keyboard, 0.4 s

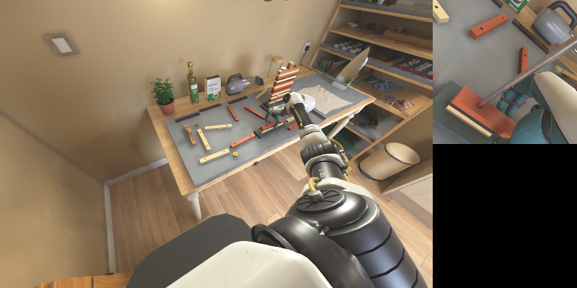R 335 580 634, 1 100 -1, -52 1 86, 32, tips 15 23 124, 24 70 125, 6 70 125, -10 41 65, -21 39 59. Base. Head -29 49. Camera 666, 1 78 63, 100 -2 0

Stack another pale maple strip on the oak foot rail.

> r66 s1 z3 thumb 0 -1 0 index 0 2 0 middle 0 2 0 ring 0 -1 0
